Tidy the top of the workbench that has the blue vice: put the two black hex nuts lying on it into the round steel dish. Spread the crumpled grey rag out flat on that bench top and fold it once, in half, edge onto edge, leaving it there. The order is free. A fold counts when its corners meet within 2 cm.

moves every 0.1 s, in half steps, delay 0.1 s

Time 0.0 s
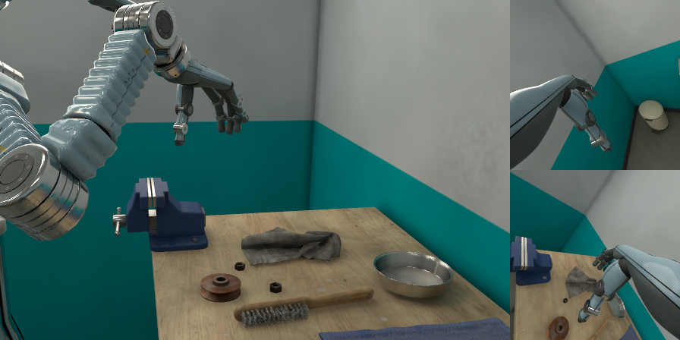C516 R478548490500600500553500585108t516523626i525655627m507655627r489656622l472656603e435552407 L422518599500600500447500415108t516477626i525345627m506345627r489344622l472344603e332490593

hold
R500502500 L500504500
R500512500e501516502 L500514500e499512502
R499526502e503532505 L500526500e501524502
R499536502e504542507 L499536502e501534504
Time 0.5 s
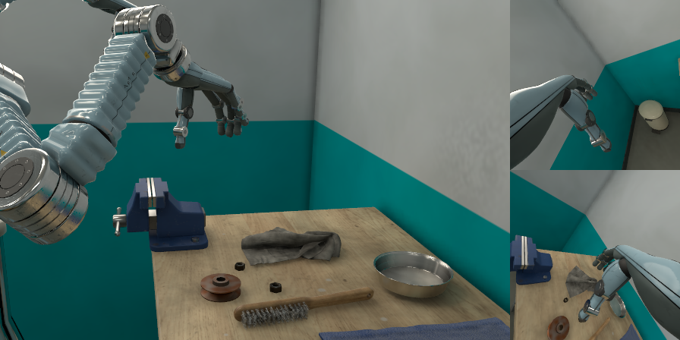C516 R479551490500600500553500585108t516523626i525655627m507655627r489656622l472656603e435553407 L422520599500600500447500415108t516477626i525345627m506345627r489344622l472344603e332491593

R500544500e500548506 L499544502e502540507
R500552500e496554505 L499554502e502546509
R500552500e496552505 L499552502e502546509
R499548502e498548506 L500546500e504544507
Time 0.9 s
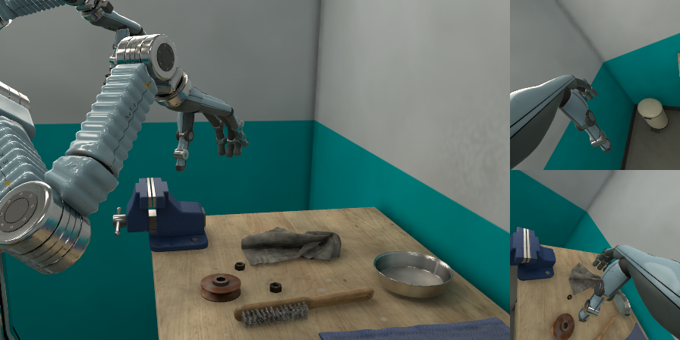C516 R479561490500600500553500585108t516523626i525655627m507655627r489656622l472656603e435564408 L422531599500600500447500415108t516477626i525345627m506345627r489344622l472344603e333500595

R498542499e500544506 L500542500e504542507
R498540499e501544504 L500540500e504542507
R500540500e502542507 L498542499e506544508
R500542500e500544506 L498544499e505544510
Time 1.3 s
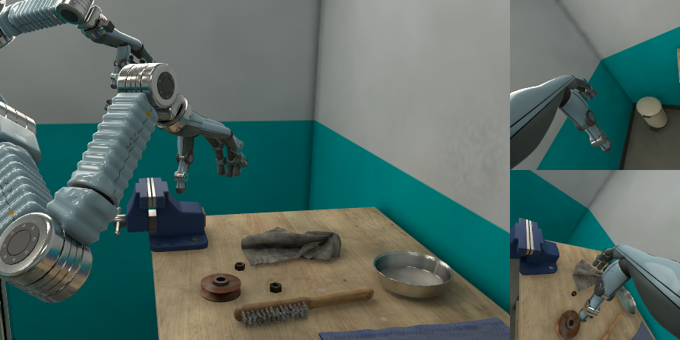C516 R479572490500600500553500585108t516523626i525655627m507655627r489656622l472656603e435577409 L422542599500600500447500415108t516477626i525345627m506345627r489344622l472344603e334512597

R500542500e500544506 L500542500e505542510
R498542499e498544506 L500540500e505542510
R498542499e499542504 L500542500498500501500e505542510
R500542500e499542504 L498542499e505542510
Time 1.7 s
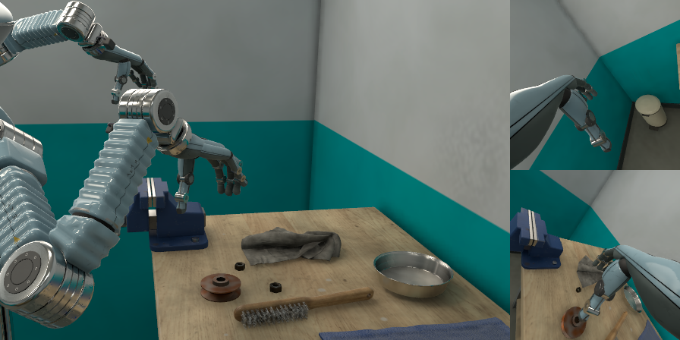C516 R479582490500600500553500585108t516523626i525655627m507655627r489656622l472656603e434587411 L423552599500600499447499415108t516477626i525345627m506345627r489344622l472344603e335522599

R500542500e498542506 L498542499500500500500e505544510
R498538499e498540506 L498536499e507544511
R498530499e501534504 L498526499e508538509
R499516498e501522502 L497514497e505522506
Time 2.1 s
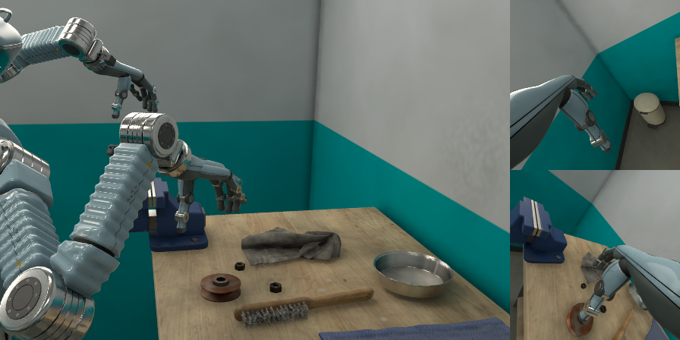C516 R479590490500600500553500585108t516523626i525655627m507655627r489656622l472656603e433595411 L422559599500600499447499415108t516477626i525345627m506345627r489344622l472344603e336529601

hold
hold
R498502499
L500504500500500500500
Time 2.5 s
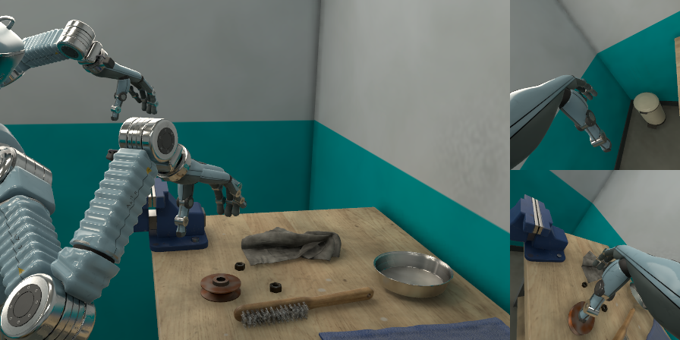C516 R478591490500600500553500585108t516523626i525655627m507655627r489656622l472656603e434597412 L422560599500600500447500415108t516477626i525345627m506345627r489344622l472344603e336532602

L500502500
R500500500t500507500i500493500m500493500r500493500l500496503
R506502500500506500500t500509502i500488500m500488500r500488500l501491503
R513504498500512500500t500511501i500488500m500488500r500488500l500491502
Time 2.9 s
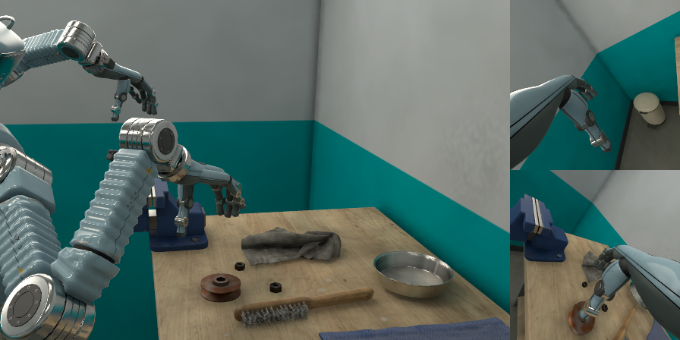C516 R479591490500600500555500584104t516528627i525648628m506649627r489649622l472651606e434597412 L422560599500600500447500415108t516477626i525345627m506345627r489344622l472344603e336532602

R523504494500520500500t500510500i500488500m500488500r500488500l500488500
R531506493500526500500t500512500i500488500m500488500r500488500l500489499
R538508492500532500500i500488500m500488500r500488500l500489500
R542510492501536498500i500488500m500488500r500488500l500489500
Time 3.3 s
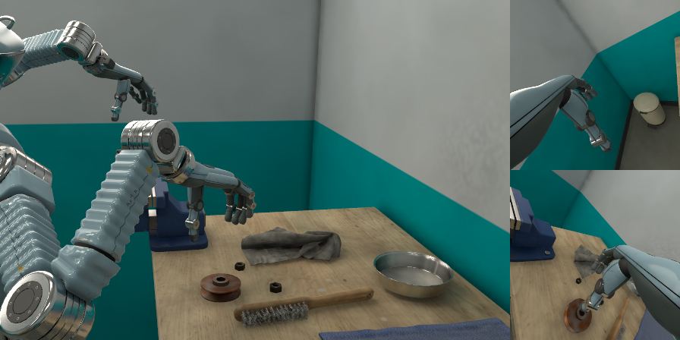C516 R486592488499600500570501572078t516539629i525633627m506633627r489634622l473636606e434596411 L422560599500600500447500415108t516477626i525345627m506345627r489344622l472344603e336532602

R542510492501536498500t500505498i500488500m500488500r500488500l500488500
R543508490498536499500t500506500i500489500m500488500r500489500l500489500
R545508490498536499500t500511500i500495500m500495500r500495500l500496500
R544508492501536498500t500512500i500496500m500496500r500496500l500497500
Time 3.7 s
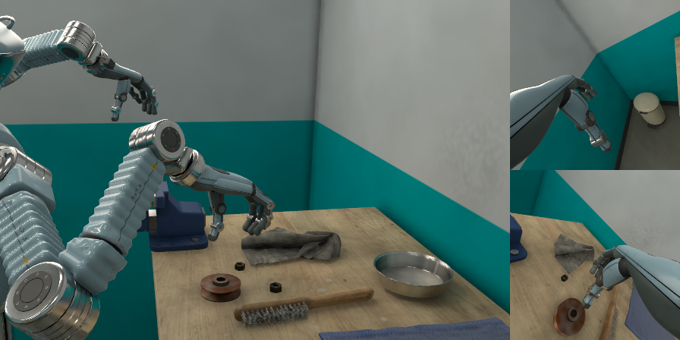C516 R496595486499600500587501550057t516547628i525620627m506620627r489621622l473623606e437592412 L422560599500600500447500415108t516477626i525345627m506345627r489344622l472344603e336532602

R542510492501538498500t500512499
R543510490501538498500t500501500i500497500m500498500
R544508492500536500500t500507500i500493499m500496499
R542510492498536499500t500504500i500498500m500499500
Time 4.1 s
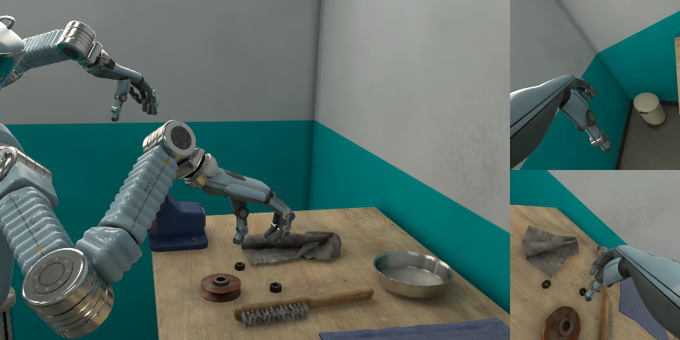C516 R504597484500600500596500526045t516556628i525618627m506618627r489619622l473622606e440589413 L422560599500600500447500415108t516477626i525345627m506345627r489344622l472344603e336532602

R533512493499532498500t500511500i500495500m500497500
R525514495501526498500t500501500i500504501m500502501
R520520496500518500500
R516526496500510500500m500502500
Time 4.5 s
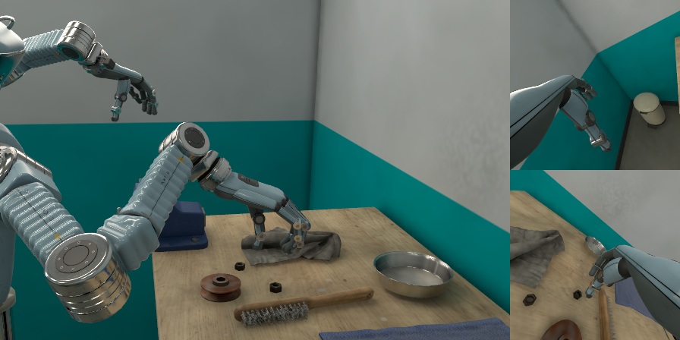C516 R511599483500600500600500504036t516563628i525615628m506617627r489619622l473622606e446585416 L422560599500600500447500415108t516477626i525345627m506345627r489344622l472344603e336532602

R509530498
R502528499e493502496
R500516500e493498494
Re498502499
